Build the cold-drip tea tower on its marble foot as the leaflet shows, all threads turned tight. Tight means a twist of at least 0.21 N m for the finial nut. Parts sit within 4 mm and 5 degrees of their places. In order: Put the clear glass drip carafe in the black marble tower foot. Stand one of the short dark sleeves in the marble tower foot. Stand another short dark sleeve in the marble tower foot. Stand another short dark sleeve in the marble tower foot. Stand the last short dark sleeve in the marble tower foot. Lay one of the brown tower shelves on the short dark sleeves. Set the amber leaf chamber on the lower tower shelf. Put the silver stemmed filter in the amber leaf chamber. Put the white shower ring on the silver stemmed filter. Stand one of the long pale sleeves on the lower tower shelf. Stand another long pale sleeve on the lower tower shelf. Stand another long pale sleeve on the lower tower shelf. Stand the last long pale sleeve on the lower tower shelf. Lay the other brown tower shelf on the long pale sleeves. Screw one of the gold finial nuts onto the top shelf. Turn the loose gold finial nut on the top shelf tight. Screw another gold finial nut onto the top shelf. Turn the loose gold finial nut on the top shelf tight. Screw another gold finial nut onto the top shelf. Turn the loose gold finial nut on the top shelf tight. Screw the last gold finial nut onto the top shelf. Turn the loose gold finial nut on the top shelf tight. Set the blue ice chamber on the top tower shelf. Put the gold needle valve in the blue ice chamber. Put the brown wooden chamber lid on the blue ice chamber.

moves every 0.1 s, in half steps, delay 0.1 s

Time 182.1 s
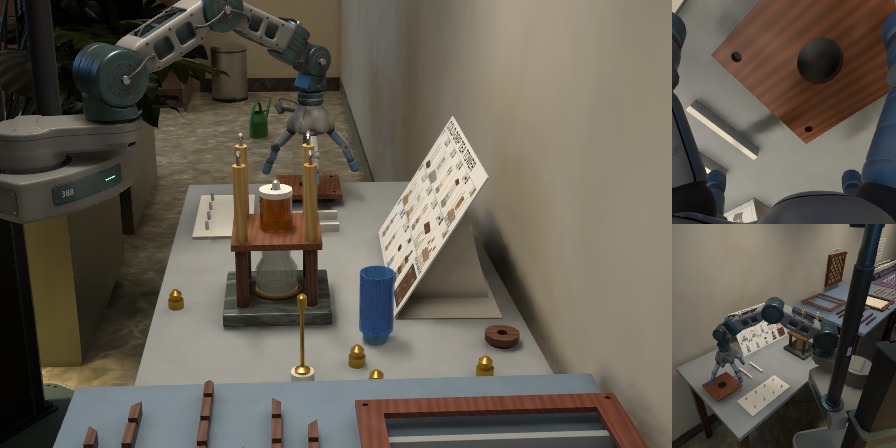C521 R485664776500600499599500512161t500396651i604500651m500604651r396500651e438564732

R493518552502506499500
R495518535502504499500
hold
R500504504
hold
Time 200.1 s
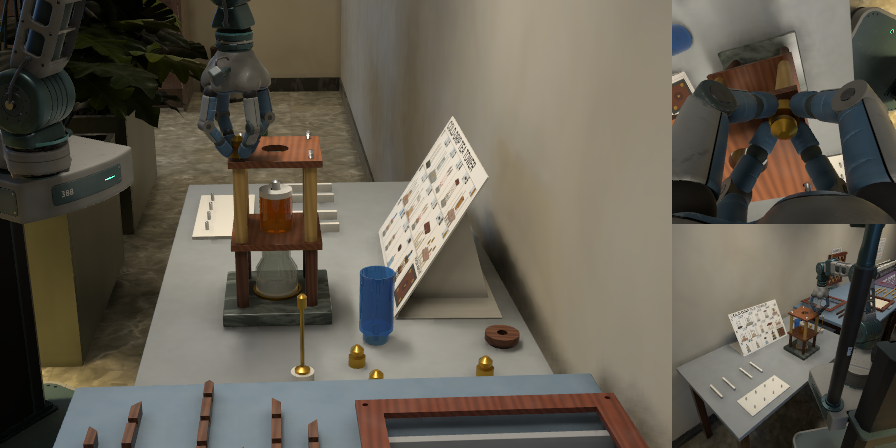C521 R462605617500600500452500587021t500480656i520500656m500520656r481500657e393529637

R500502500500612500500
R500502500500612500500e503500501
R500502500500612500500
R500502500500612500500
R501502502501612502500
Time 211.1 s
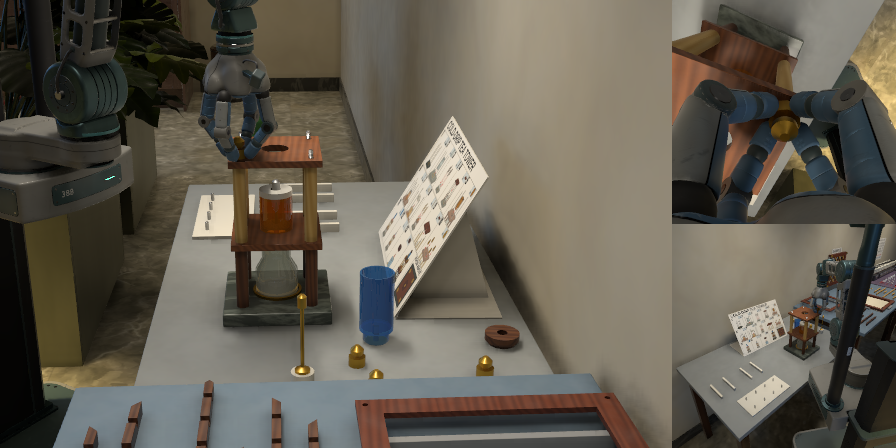C521 R462606618500600500405500532021t500480656i520500656m500520656r481500657e401526654

Ri488499494m499491496r511499495
Ri488499494m499491496r511499495
Ri488499494m499491496r511499495
R500496500
hold
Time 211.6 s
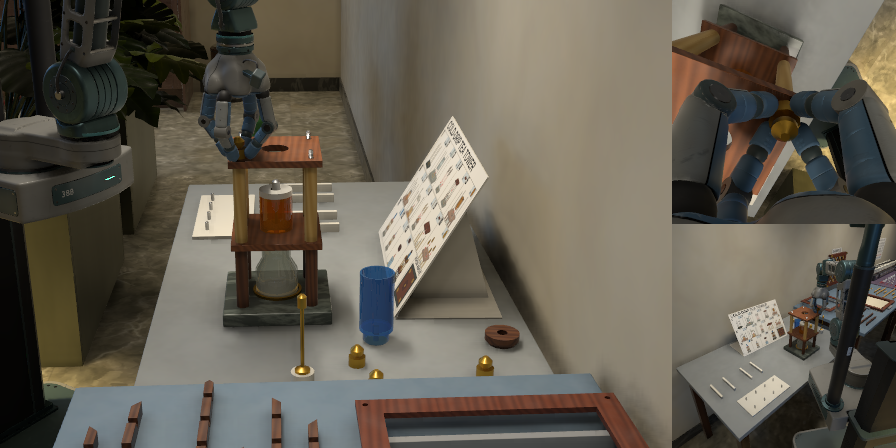C521 R462606618500600500405500532022t500480656i521500657m500520656r481500657e401526654

hold
R500496500499498498500t500503499i494499497m500495498r506499498
R500496500499494498500t500499500i500500499m500499500r500500499
R500496500500482500500t500498500i502500500m500502500r498500500
R499496498500464500500t500496500i504500500m500504500r496500500
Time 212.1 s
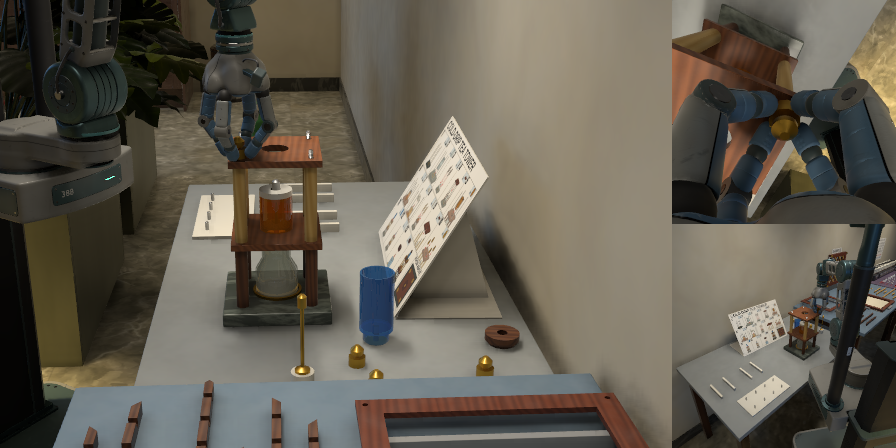C521 R462605618500600500404500528024t500479657i522500657m500521657r480500657e401526654

R499498498500434500500t500496500i504500500m500504499r496500500
R500500500500408500500
R500500500500396500500m500502500r496500500
R500500500500394500500t500498500i502500500m500502501r496500500e490502478
R499500498500394500500t500498501i502500501m500503501
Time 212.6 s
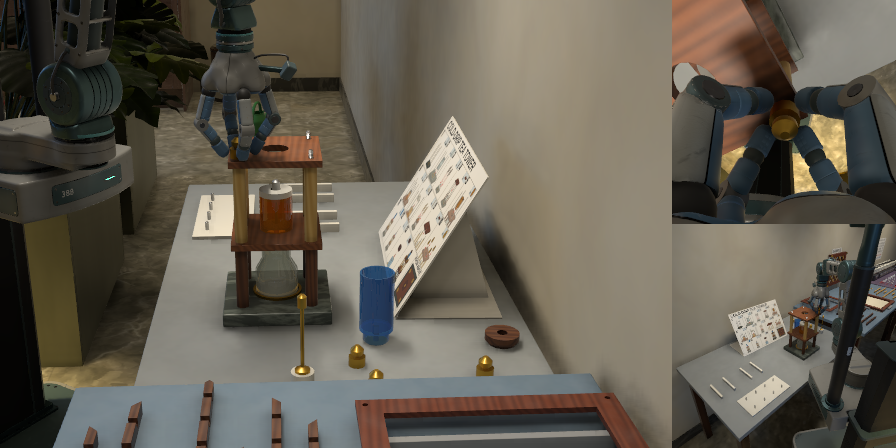C521 R462605617500600500410500457032t500474656i526500657m500525656r474500657e399526652

R499500498500394500500t500498501r498500500
R500500500500394500500
R500500500500394500500t500499500i501500500
R500500500501392502500
R500500500501392502500
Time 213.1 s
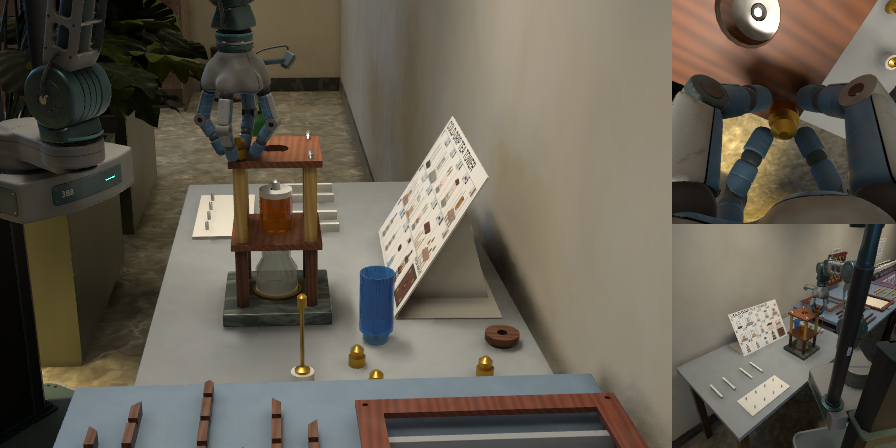C521 R462605617500600499486500401037t500472657i528500657m500528657r472500657e397527647

R500500500502394499500
R500500500502394499500
R500500500500394500500
R500500500500394500500
R500500500500394500500
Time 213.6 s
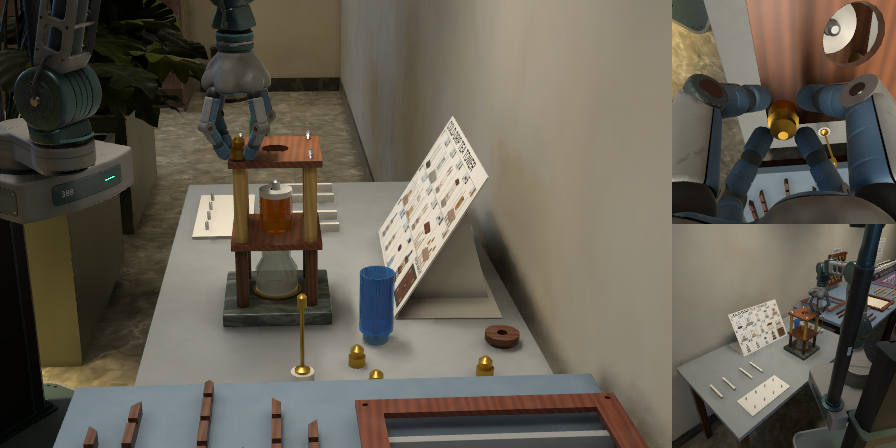C521 R462605617500600500575500434038t500471657i529500657m500528657r472500657e396527644

R499500498500394500500
R500500500500394500500
R500500500500394500500
R498500501500394500500
R500500500500394500500
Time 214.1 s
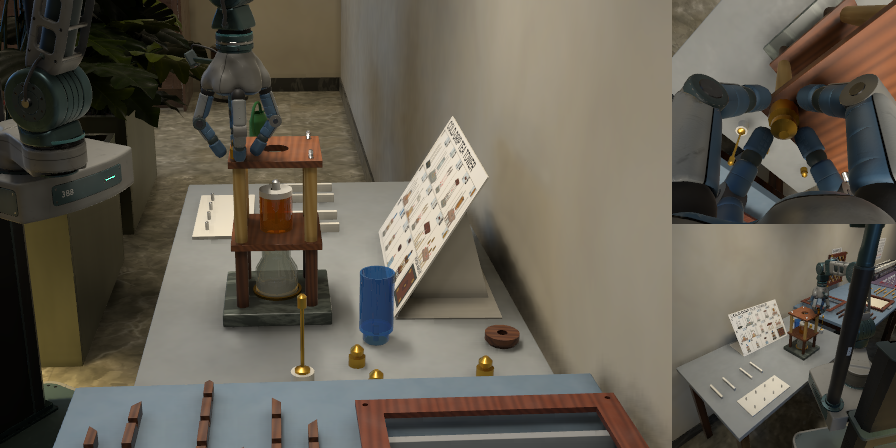C521 R462605617500600500596500526038t500471657i529500657m500528657r472500657e395528641

R500498500500394500500
R500498500500392500500
R500500500500392500500
R500500500500394500500
R500500500500394500500
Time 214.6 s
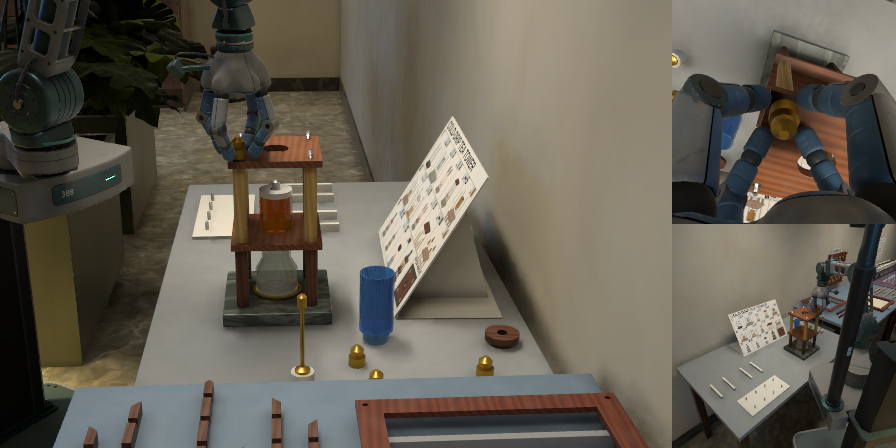C521 R462605617500600500531500595038t500471657i529500657m500528657r472500657e394529639

R500500500500394500500
R500500500500394500500
R500500500500394500500
R500500500500394500500
R500500500499400498500
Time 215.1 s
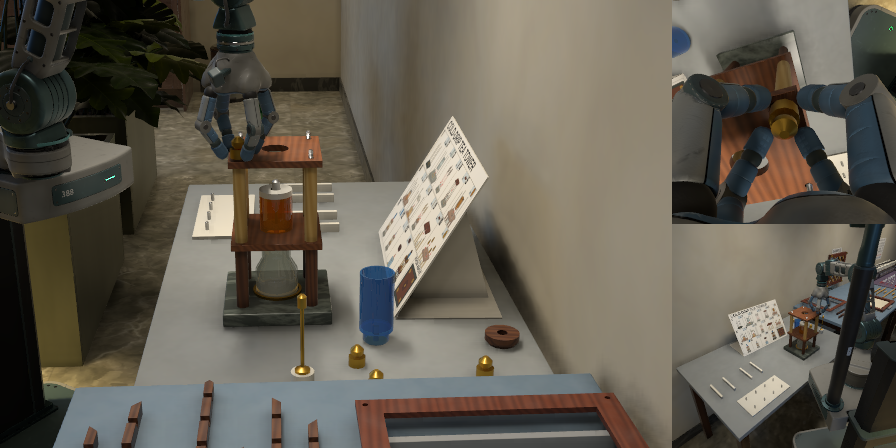C521 R462605617499600500438500578038t500471657i529500657m500528657r472500657e393530637

R498500501502436499500
hold
R499500498500498500500
hold
hold
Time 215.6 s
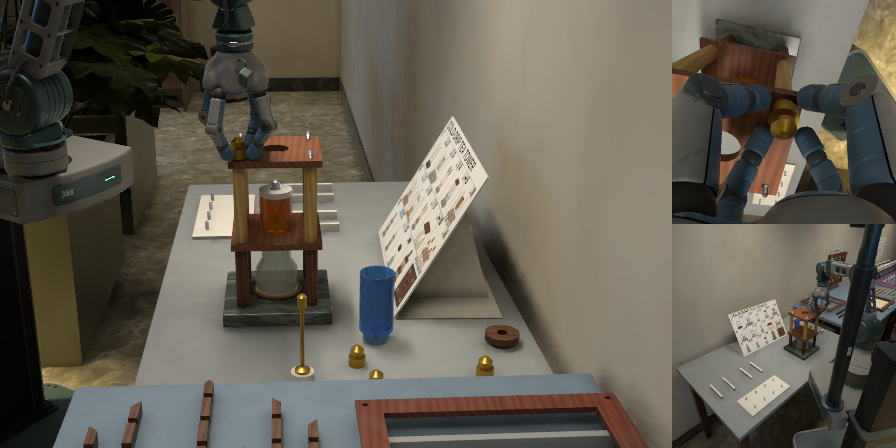C521 R462605617500600500413500549038t500471657i529500657m500528657r472500657e393530637

hold
hold
hold
R500502500
hold
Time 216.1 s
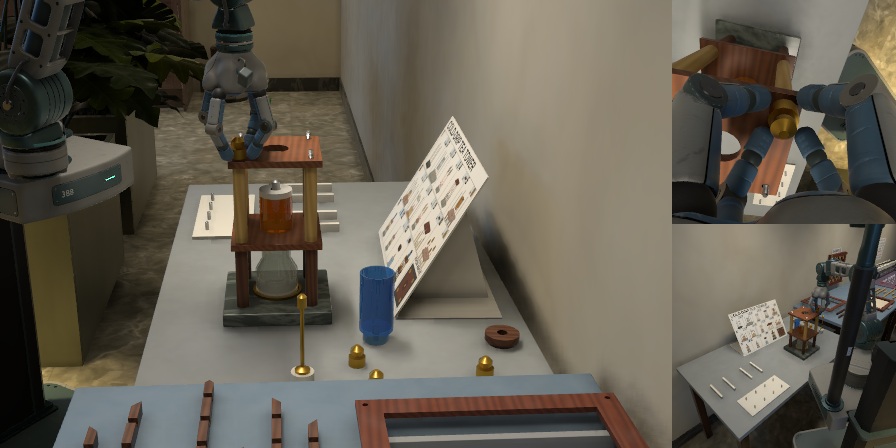C521 R462605617500600500413500550038t500471657i529500657m500528657r472500657e393530637

hold
hold
R500500500500502500500t500509500i490500500m500496500r504500500
R500500500500506500500e497504495
R500500500500508500500t500505500i495500500r504500500
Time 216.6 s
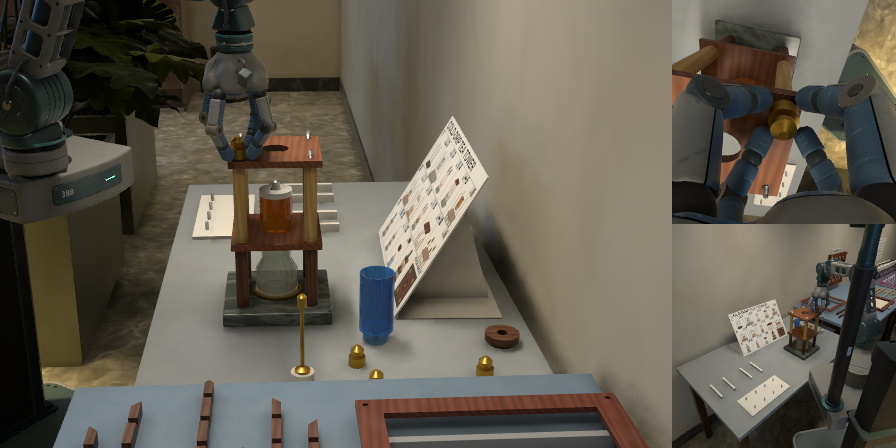C521 R462605617500600500414500551032t500476657i525500658m500527657r473500657e393530637

R500498500500516500500t500501500i496500500m500496500r504500500
R501500502500550500500i501500500m500496501r504500501
R501500502500586500500r504500501
R500500500500604500500t500503499i495500498m500498499r502500499
R500500500500608500500t500508497i486500494m500491495r509500495
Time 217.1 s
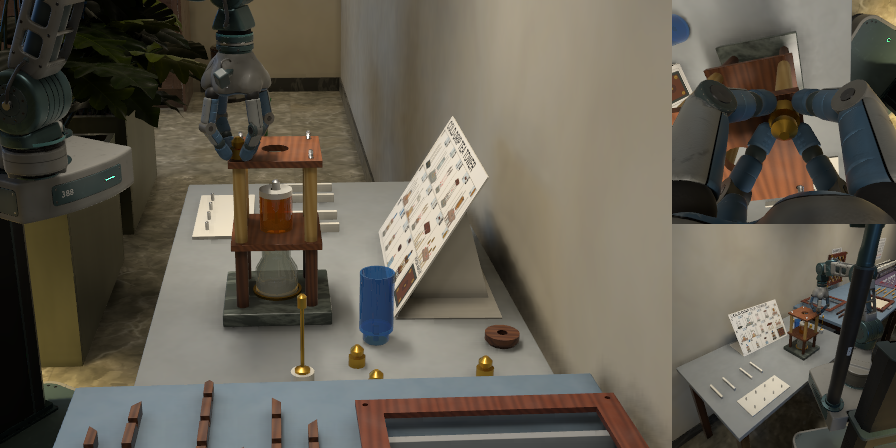C521 R462605617500600500445500584025t500478658i523500658m500522658r478500658e393530637

R500500500500608500500t500512494i481500491m500484491r516500491
R500498500500608500500t500512494i480500490m500483491r518500490
R500498500500610500500
R501498502500610500500
R501498502500608500500
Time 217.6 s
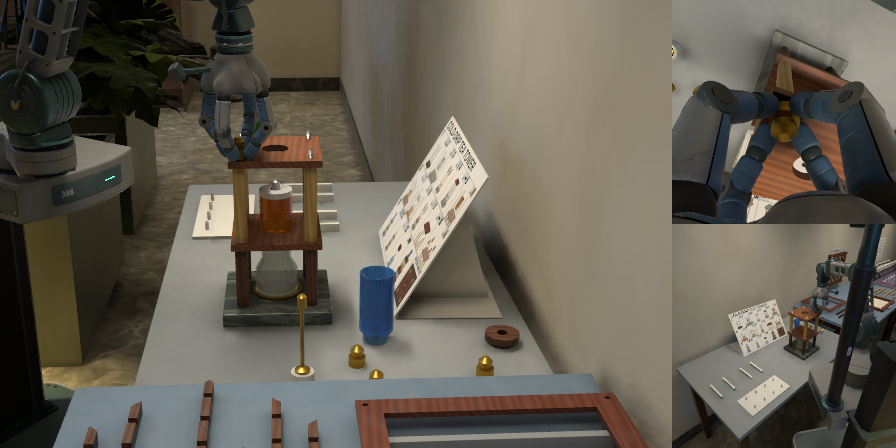C521 R462605617500600500542500591021t500481657i520500657m500520656r480500656e393529638

R501498502500608500500
R500498500500608500500e502498503
R500498500500608500500
R500498500500608500500
R500498500500610500500
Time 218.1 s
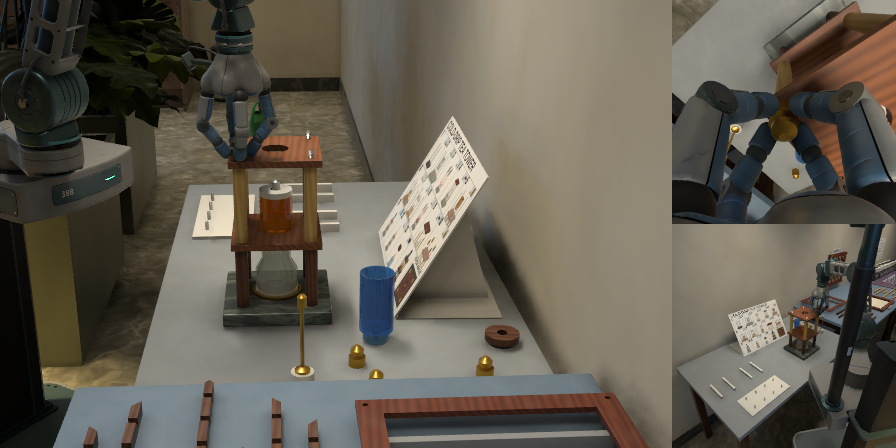C521 R462606617500600500600500504021t500481657i519500657m500520656r480500656e394528641

R500498500500610500500
R500498500500608500500
R500498500500608500500
R500498500500608500500
R500498500500608500500
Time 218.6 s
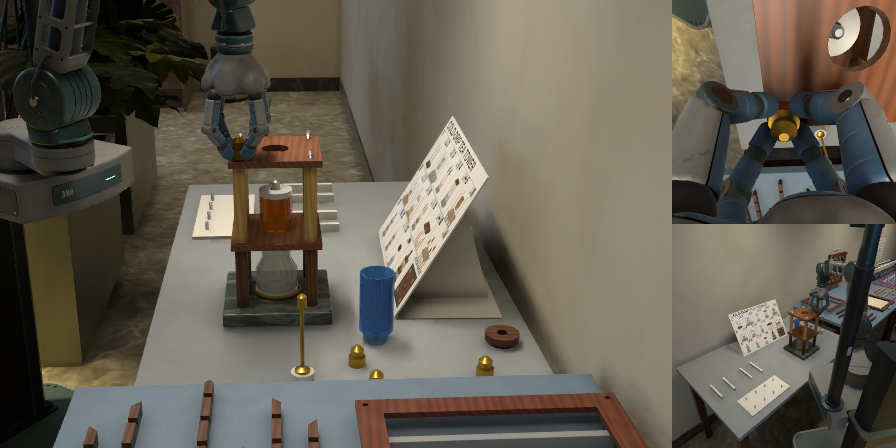C521 R462606617500600500565500424021t500481657i519500657m500520656r480500656e396527643

R500498500500610500500e504500507
R500498500500610500500
R500498500500608500500
R500498500500608500500m499485492
R500498500500608500500
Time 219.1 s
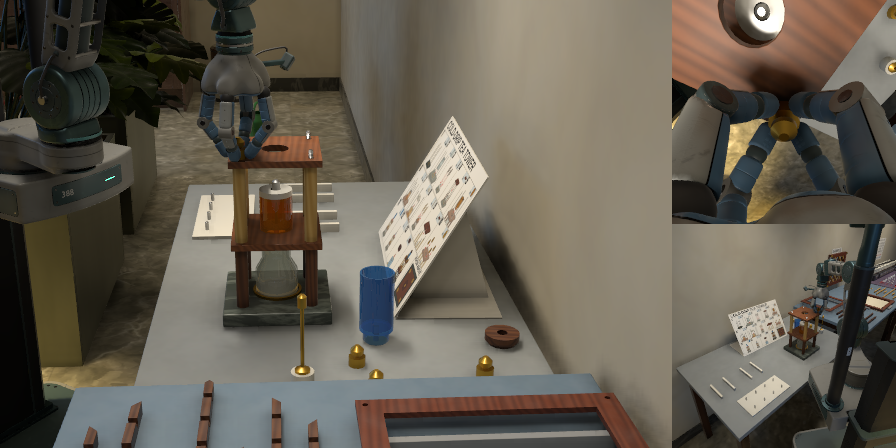C521 R462606617500600500470500405021t500481657i519500657m500520656r480500656e397527646

R500498500500608500500
R500498500498608501500
R500498500498610501500
R500498500500610500500
R500498500500608500500i481500490m499485493e506500510
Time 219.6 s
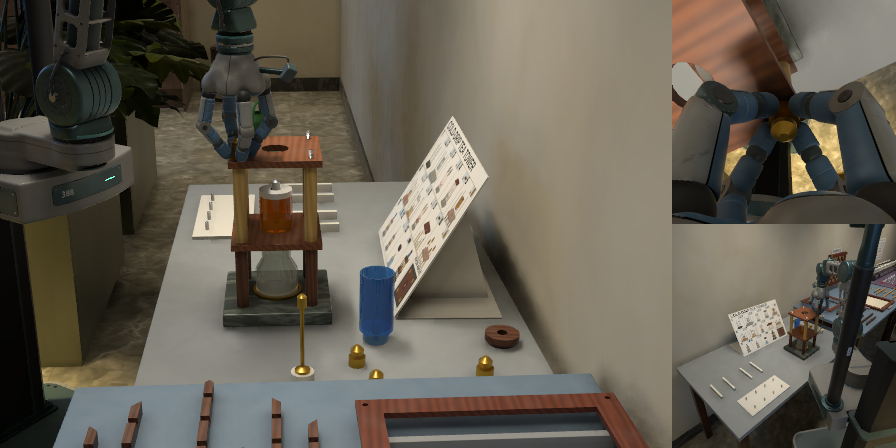C521 R462606617500600500403500475021t500481657i519500657m500520656r480500656e399527651

R500498500500600500500
R500498500500564500500
R501498502500524500500
Rt500509496i483500492m499488495r514500493
Rt500508496i485500493m499490495r512500494
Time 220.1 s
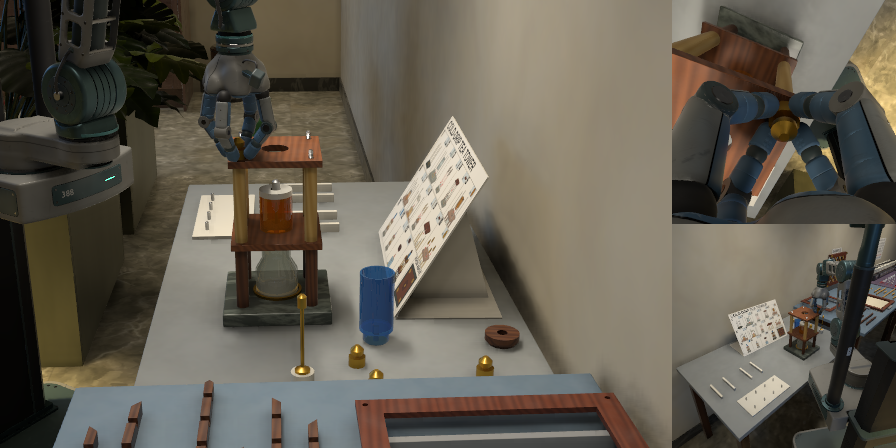C521 R462606617500600500405500532021t500481657i519500657m500520656r480500656e401527653

Rt500507497i486500494m499491496r511500495
Rt500509496i484500492m499489495r513500493
Rt500504498i492500496m499494497r507500497
R500498500500496500500t500500499i500500499m500499500r501500500
R500498500500488500500t500498500i502500500m500502500r498500500
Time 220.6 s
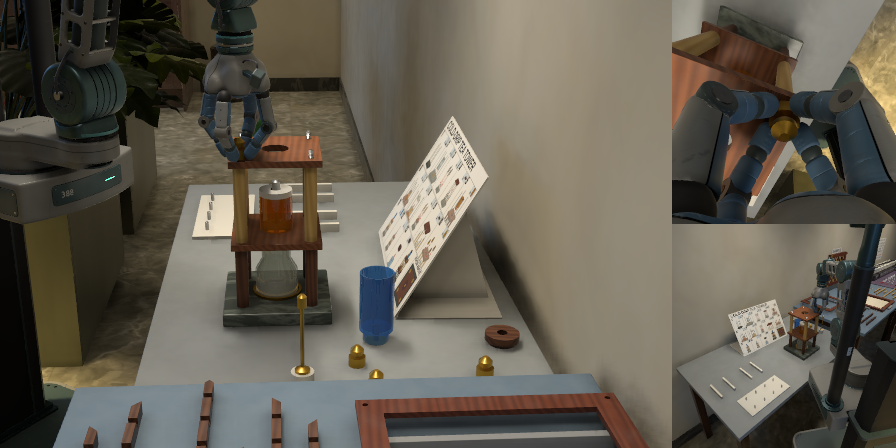C521 R462606617500600500405500532022t500480657i520500657m500521657r480500657e401527653

R500496500500474500500t500496500i504500500m500504500r496500500
R500496500500450500500t500493501i507500500m500507500r493500500
R498498501500420500500i507500500m500507500
R498500501500400500500i505500500m500504500
R499502498500394500500t500498500i502500500
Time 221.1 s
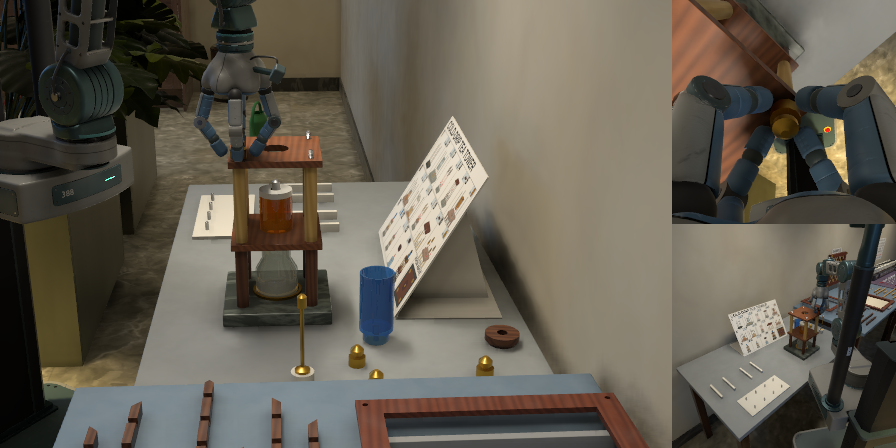C521 R462605618500600500403500475037t500472657i528500658m500529657r473500657e399527652

R499500498500394500500
R500500500502394499500
R500500500503394501500
R500500500500394500500r499500500
R500500500500394500500e491502480
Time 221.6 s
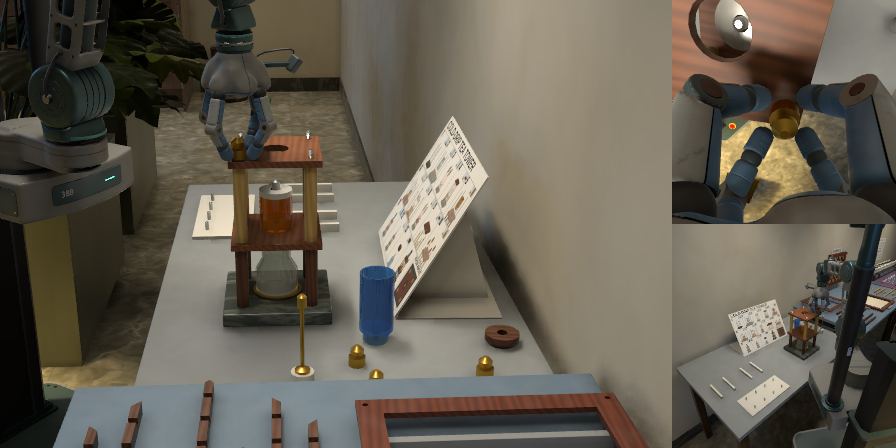C521 R462605617500600500458500409038t500471657i529500658m500529657r472500657e398527648

R500500500500394500500
R499500498500394500500
R500500500500394500500
R500500500500394500500
R500500500500394500500
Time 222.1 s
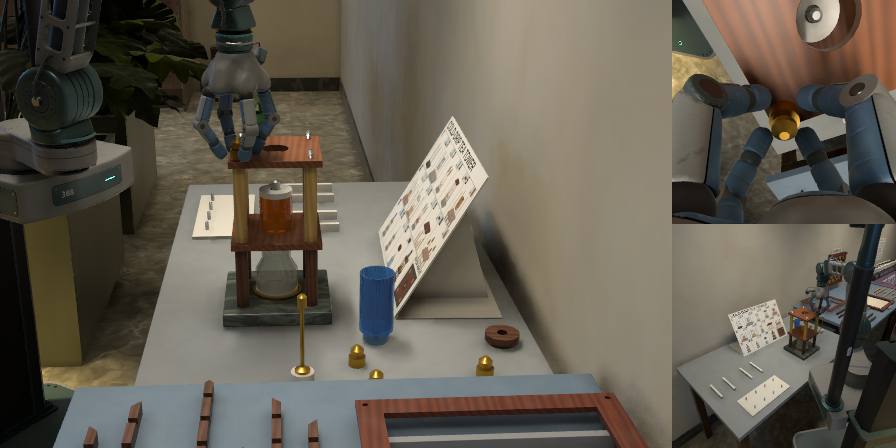C521 R462605618500600500552500415038t500471657i529500658m500529657r471500657e396527644

R500500500500392500500
R500500500501392502500
R500500500501394502500
R500500500500394500500
R500500500500394500500
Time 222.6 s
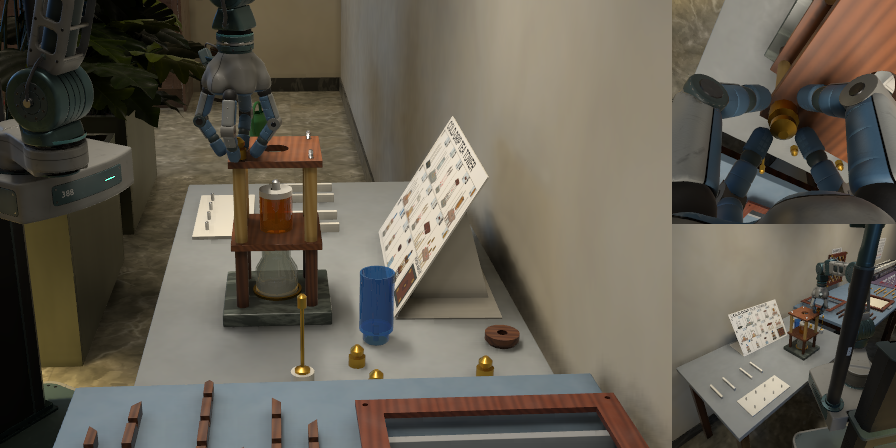C521 R462605617500600500600500497038t500471657i529500658m500529657r471500657e395528641

R500500500500394500500
R500500500500394500500
R500498500500394500500
R500498500500394500500
R500500500500394500500
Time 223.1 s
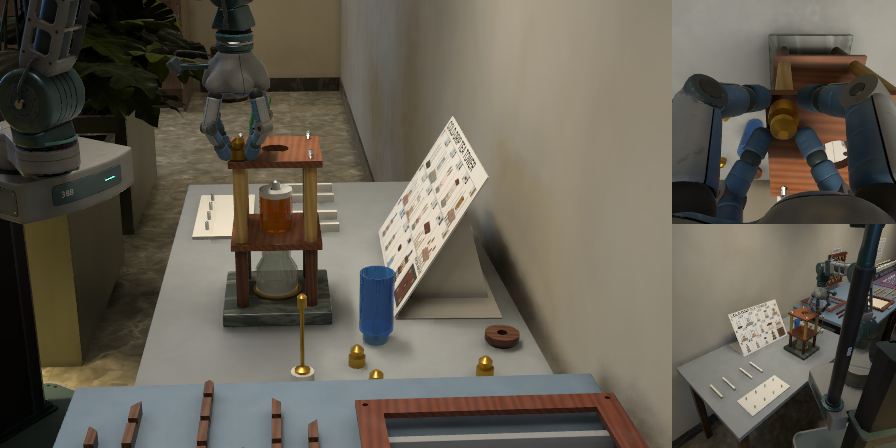C521 R462605617500600500558500582038t500471657i529500658m500529657r471500657e394529639

R500500500500394500500
R500500500500394500500
R500500500500392500500
R500500500500392500500
R500500500500394500500
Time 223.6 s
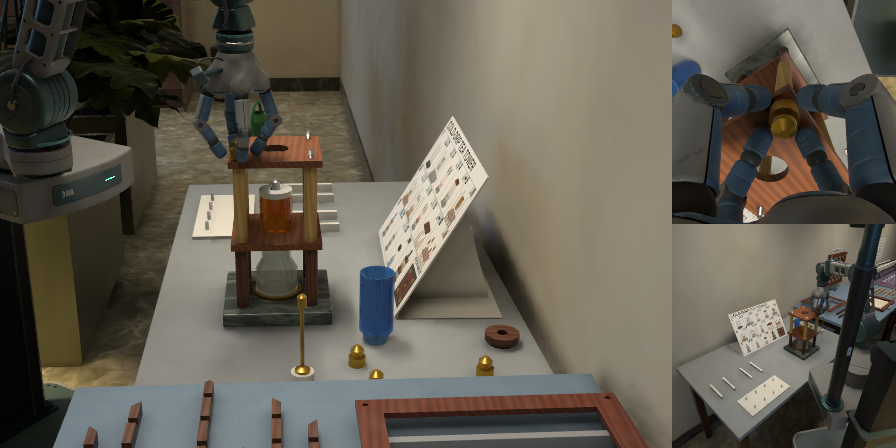C521 R462605617500600500454500589038t500471657i529500658m500529657r471500657e393530637

R500500500500394500500
R500500500500418500500
R498500501500458500500
hold
R500500500
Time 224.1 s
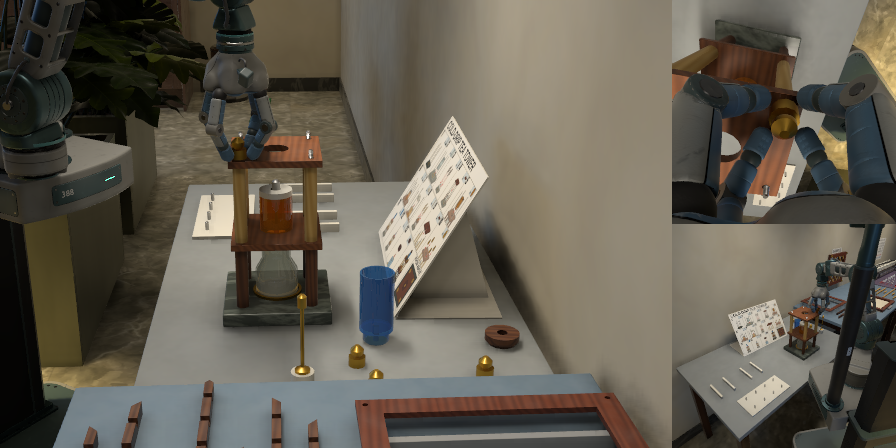C521 R462605618500600500413500549038t500471657i529500658m500529657r471500657e393530637

hold
R500500500500504500500t500505500i495500500m500491500r510500500
R500500500500506500500
R500500500500508500500t500505500i495500500m500496500r504500500
R500500500500508500500t500505500i495500500m500496500r504500500
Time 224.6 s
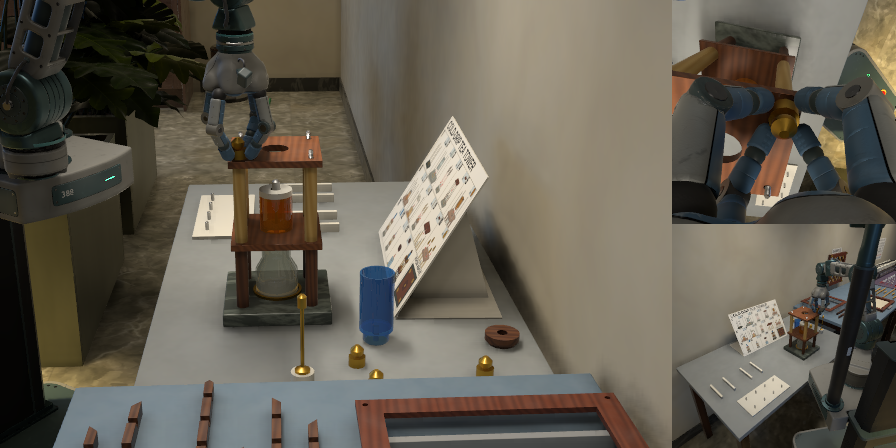C521 R462605618500600500414500552028t500476657i525500658m500522657r478500657e393530637

R500500500500530500500t500505500i495500500m500501500r499500500
R500500500500570500500t500502499i496500498m500496498r505500498e498502497
R500500500500598500500t500506496i489500494m500488494r512500494
R499500498500606500500t500510494i482500490m500481490r519500490
R500500500500608500500t500511494i482500490m500481490r520500490
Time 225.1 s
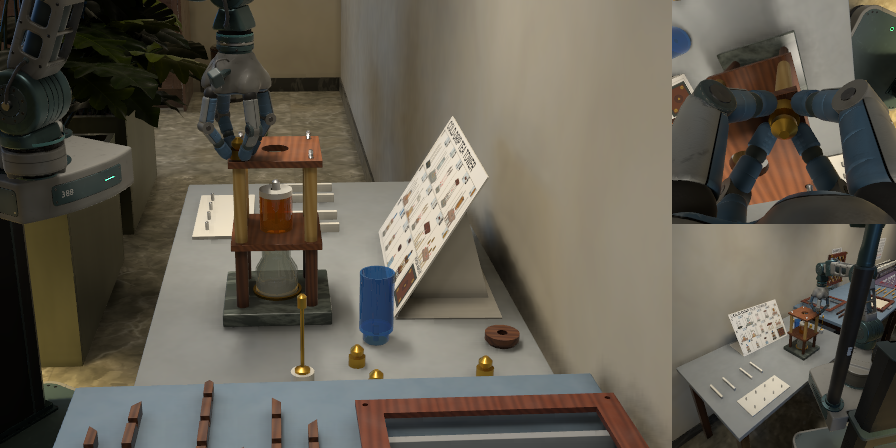C521 R462605617500600500454500589024t500479657i522500657m500521657r479500657e393530637

R500498500500610500500r519500491
R500498500500610500500i483500491m500482491r518500491
R498498501500608500500
R498498501500608500500
R498498501500608500500
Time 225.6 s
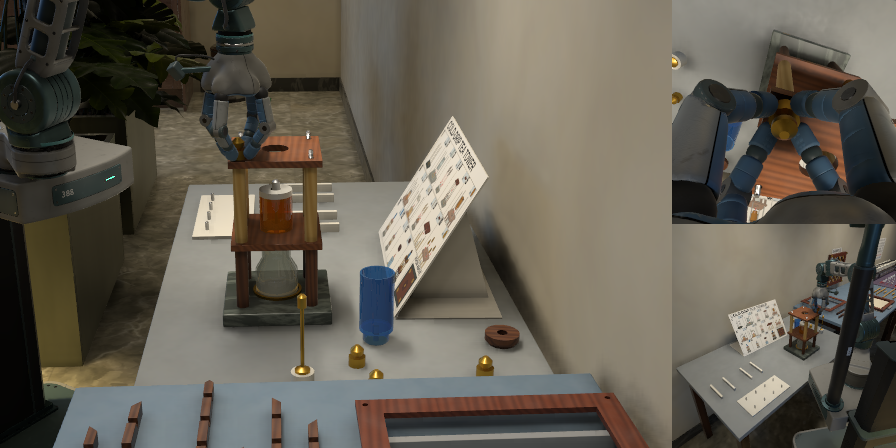C521 R462605617500600500550500586022t500479656i521500657m500520656r480500657e394529638

R498498501500608500500
R498498501500608500500
R498498501501608502500
R499498503501608502500
R499498503500610500500e503498505
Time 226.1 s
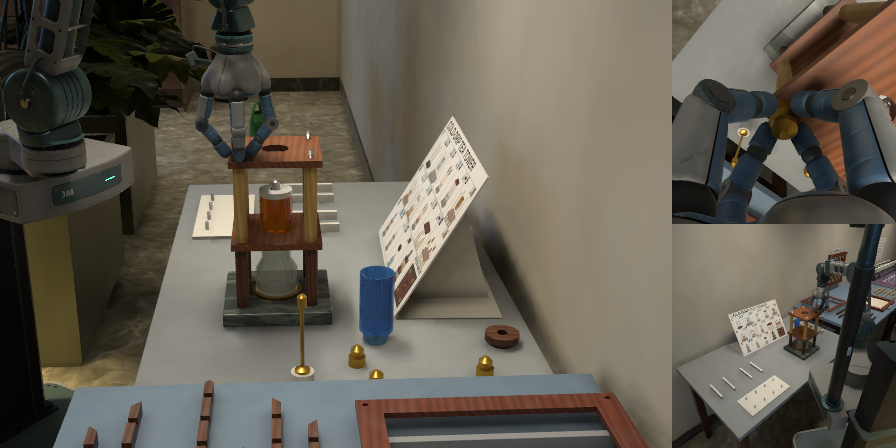C521 R462606617500600500600500504022t500479656i521500656m500520656r480500657e394528641

R499498503500610500500
R501498502500608500500
R501498502500608500500
R501498502500608500500
R501498502500608500500
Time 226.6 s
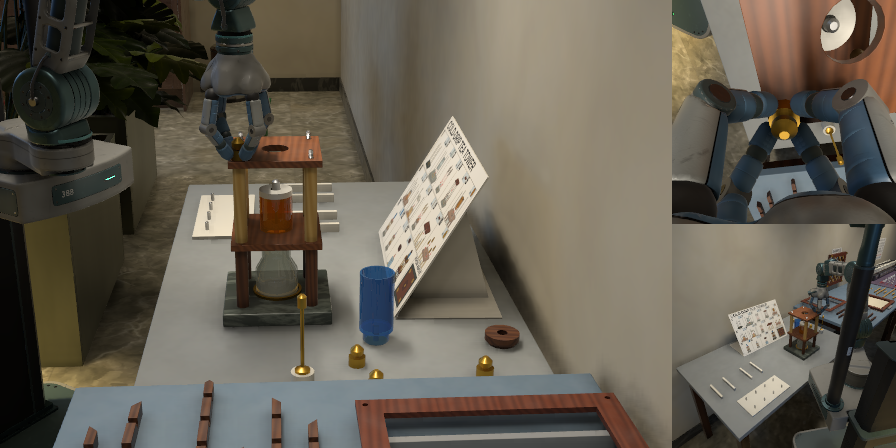C521 R462606617500600500556500417022t500479656i521500656m500520656r480500657e395527643

R501498502500608500500
R501498502500608500500
R501498502500608500500
R501498502500608500500
R501498502499608498500e503500510
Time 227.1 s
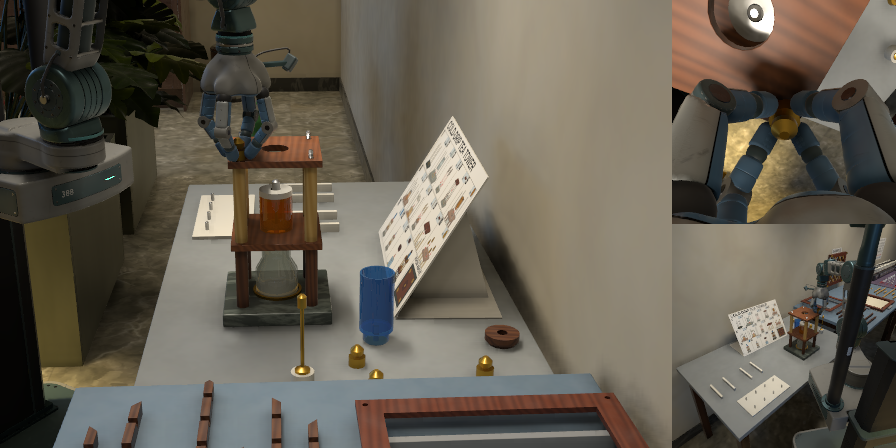C521 R462606617500600500461500408022t500479656i521500656m500520656r480500657e397527647

R502498499499608498500
R502498499500608500500
R502498499500608500500
R502498499500608500500
R500498500498610501500
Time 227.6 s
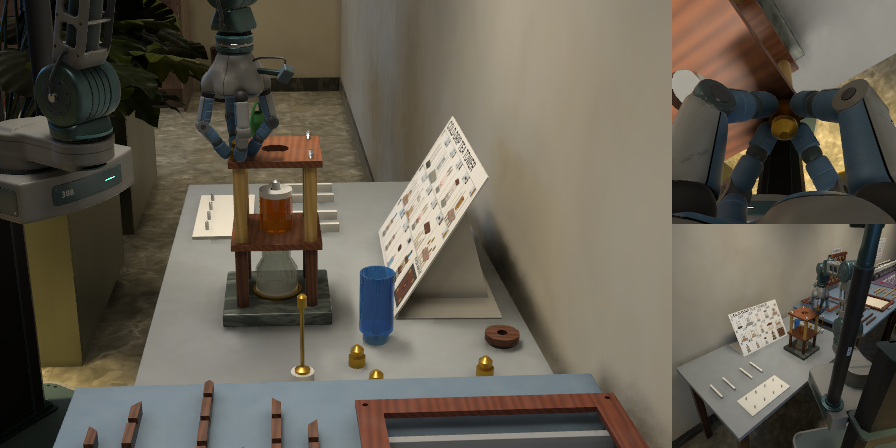C521 R462606617500600500401500483022t500479656i521500656m500520656r480500657e399527651

R500498500498586501500
R500498500500542500500
hold
hold
hold
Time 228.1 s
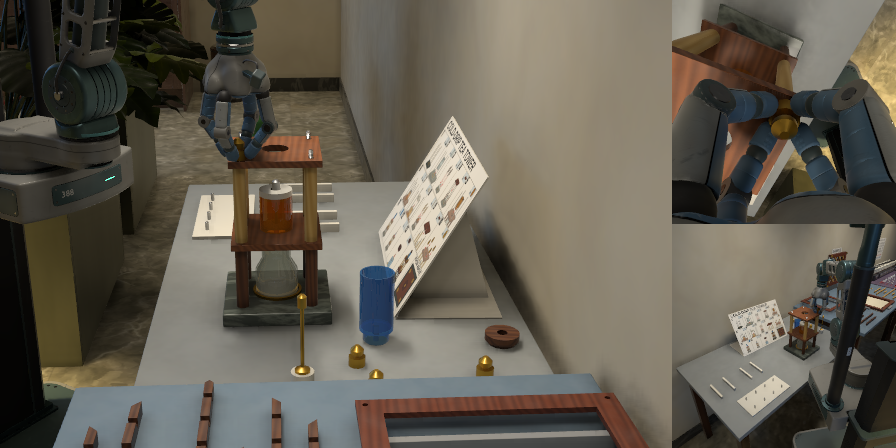C521 R462606618500600501405500532022t500479656i521500656m500520656r480500657e401527653

hold
hold
R500496500
hold
Rt500509496i483501491r519501490
